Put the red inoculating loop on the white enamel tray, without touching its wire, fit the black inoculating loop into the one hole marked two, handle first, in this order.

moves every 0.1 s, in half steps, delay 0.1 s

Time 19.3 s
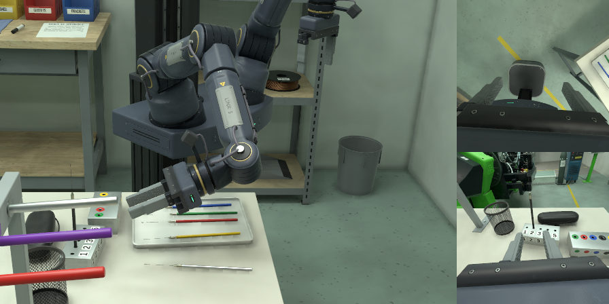C524 R461641502409534478476500597036e496580580 L560602617500600500435500424110e553539696

hold
hold
hold
hold
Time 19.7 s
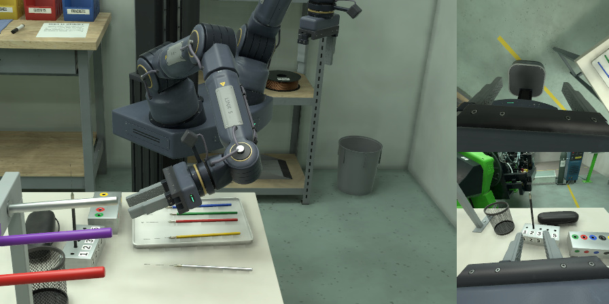C524 R461641502409534478476500597036e496580580 L560602617500600500435500424110e553539696

hold
hold
hold
hold
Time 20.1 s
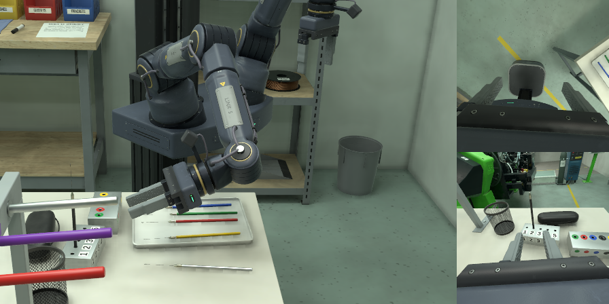C524 R461641502409534478476500597036e496580580 L560602617500600500435500424110e553539696

done
